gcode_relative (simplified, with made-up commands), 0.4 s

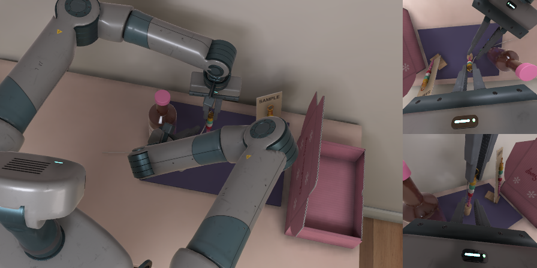R 591 11 147, 84 -14 -53, -16 -99 0, 25. L 629 6 215, 0 0 -100, -47 89 0, 15. Base. Camera -25 -303 1411, 43 22 -88, 55 -83 7

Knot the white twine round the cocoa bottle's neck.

T1 G91 G1 X-5.9 Y0.5 Z4.0
T2 G91 G1 X-0.5 Y0.3 Z-15.8 A-0.5 B-0.1 C17.3 S8.3
